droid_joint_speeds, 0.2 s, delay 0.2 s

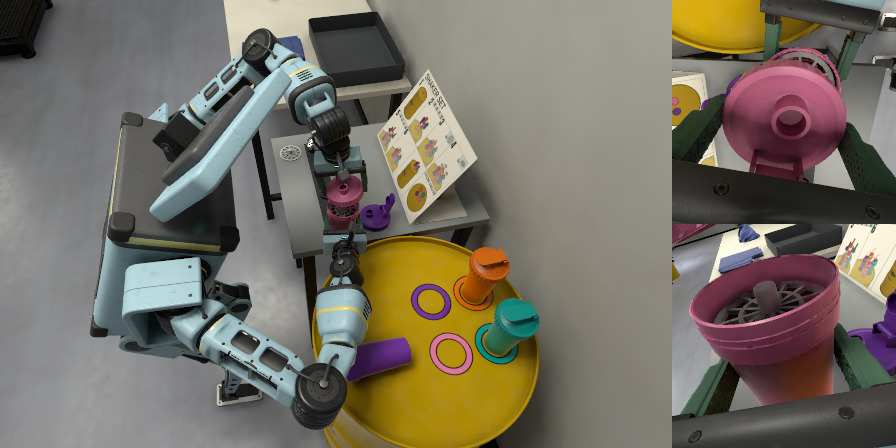R joints 111 48 -98 118 -33 9 -69, 467 -1 137, 17 96 -22, 98 -18 -1, 74. L joints 154 15 -103 95 -64 80 153, 472 10 249, 16 -5 -99, -96 22 -17, 95. Torso joints 398. Base. Camera 289 -697 1078, 13 58 -80, 98 -21 1

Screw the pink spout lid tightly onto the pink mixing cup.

[-0.01, 0.01, 0.01, 0.01, 0.00, 0.01, -0.01, 0.42, 0.00, -0.02, -0.01, 0.03, -0.03, -0.04, 0.08, 0.22, 0.000, 0.000, 0.000, 0.00]
